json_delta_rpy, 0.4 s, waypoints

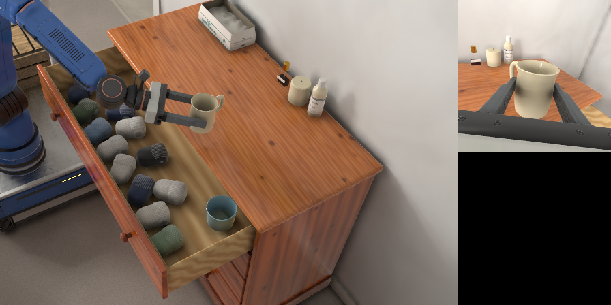R 948 391 298, 54 81 -23, 84 -55 0, 77. Camera 1911 -228 1427, -53 40 -75, 54 84 7

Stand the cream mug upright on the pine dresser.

{"arm": {"position": {"x": -60.0, "y": 67.8, "z": -12.2}, "rotation": {"roll": 4.1, "pitch": -2.0, "yaw": -5.0}, "grip": 0.52}}
